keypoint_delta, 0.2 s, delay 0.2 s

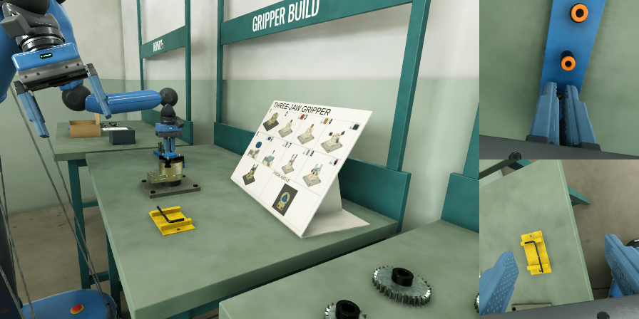R -284 66 511, 39 91 -15, -86 30 -42, 94. L -275 271 1153, 0 100 0, -86 0 -51, 9. Base. Camera 305, 1 24 97, 100 -3 0

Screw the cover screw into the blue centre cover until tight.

R500500500 L501471494508500505493500496 B500500500
